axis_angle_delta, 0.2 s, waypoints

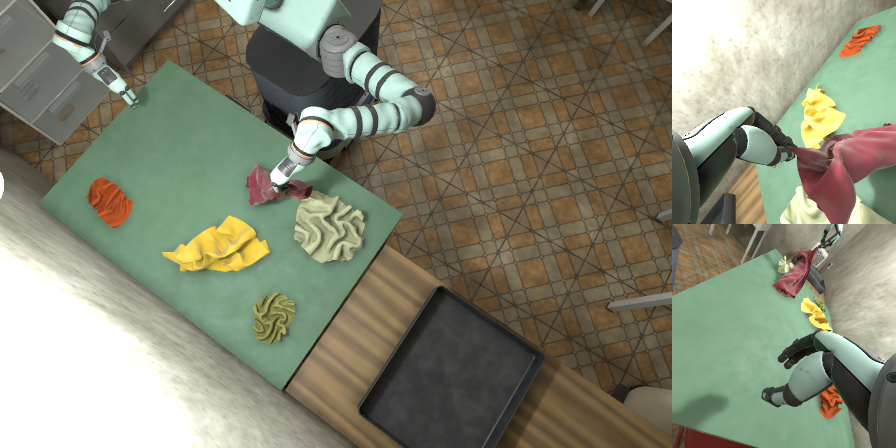R 595 -214 104, 0 0 -100, 23 97 0, 40, tips 13 13 105, 18 66 105, 3 66 105. L 584 344 211, 12 -2 -99, -98 17 -13, 0, tips 10 -37 104, 18 -37 104, 4 -37 105. Base. Camera 797 667 1245, -20 -15 -97, -57 82 -1

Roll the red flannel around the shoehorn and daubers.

right position: 0.0 0.0 0.0; rotation: 1.00 0.09 -0.01 0.1; gripper: 4.0; thumb: 0.0 0.0 0.0; index: 0.0 0.0 0.0; middle: 0.0 0.1 0.0
left position: 0.0 -0.8 1.4; rotation: -0.38 -0.92 0.00 1.8; thumb: 0.8 -3.3 -2.0; index: -0.4 2.0 -1.3; middle: 0.1 1.0 -0.7
